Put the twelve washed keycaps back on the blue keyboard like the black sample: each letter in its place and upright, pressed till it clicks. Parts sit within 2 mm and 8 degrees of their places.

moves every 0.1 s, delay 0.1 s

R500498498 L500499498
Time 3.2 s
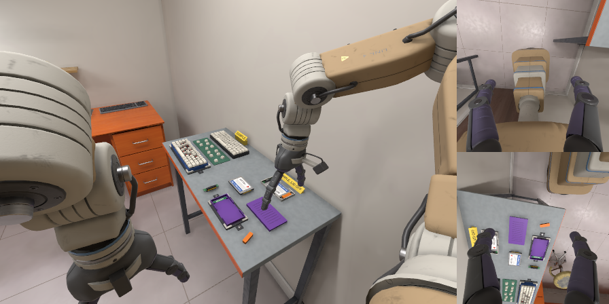C531 R539596353500600500420500440126t500426646i500574647e581503324 L467589285500600500580500560126t500575646i500426647e429511249 E463531

B501501498
B503503494
B506507489
B509511483
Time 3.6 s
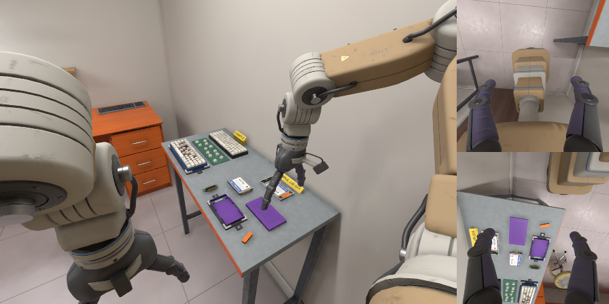C531 R539596353500600500420500440126t500426646i500574647e580503324 L467589285500600500580500560126t500575646i500426647e428511249 E463531

B512515476
B516518470
B519521465
R500499499 B522525459
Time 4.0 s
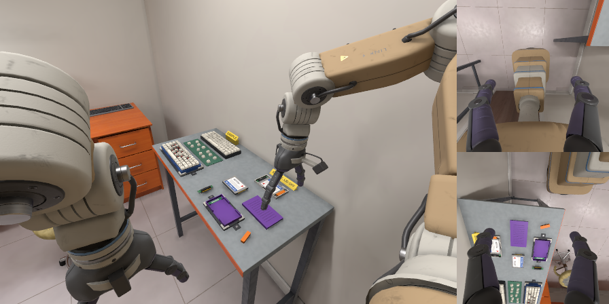C531 R539595353500600500420500440126t500426646i500574647e580503324 L467589285500600500580500560126t500575646i500426647e428511249 E463531

B524528454
B527530449
B530533444
B533536440
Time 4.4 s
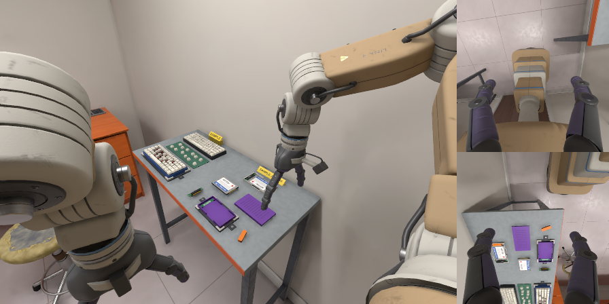C531 R539596353500600500420500440126t500426646i500574647e580503324 L467589285500600500580500560126t500575646i500426647e428511249 E463531

B536539435
B538540431
B540542426
B541544424
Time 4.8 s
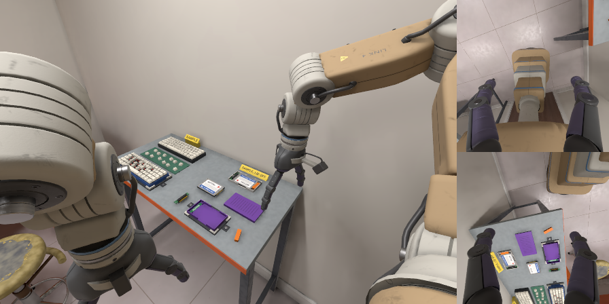C531 R539596353500600500420500440126t500426646i500574647e581503324 L467589286500600500580500560126t500575646i500426647e429511249 E463531

B544547420
B545547420
B548549415
L499499499 B548550412
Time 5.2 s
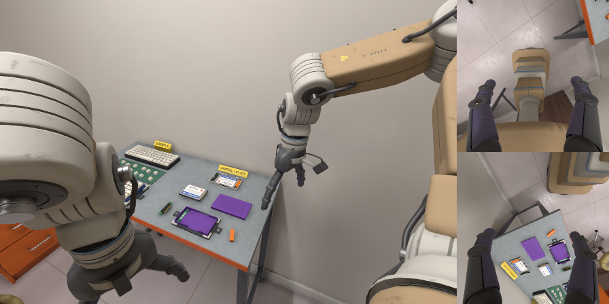C531 R539596353500600500420500440126t500426646i500574647e580503324 L467589286500600500580500560126t500575646i500426647e428511249 E463531

B548550413
B550552411
B549551412
B550552409
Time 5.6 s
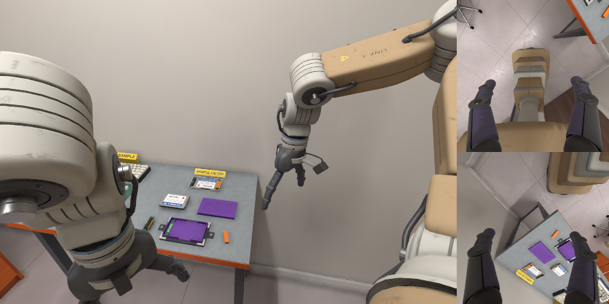C531 R539596353500600500420500440126t500426646i500574647e581503324 L467589286500600500580500560126t500575646i500426647e429511249 E463531

B550552409
B550552410
B549551412
B548550414
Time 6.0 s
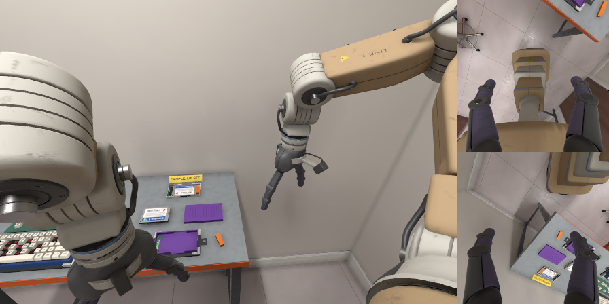C531 R539596353500600500420500440126t500426646i500574647e581503324 L467589286500600500580500560126t500575646i500426647e429511249 E463531

B547549415
B546548418
B544546421
B543545422
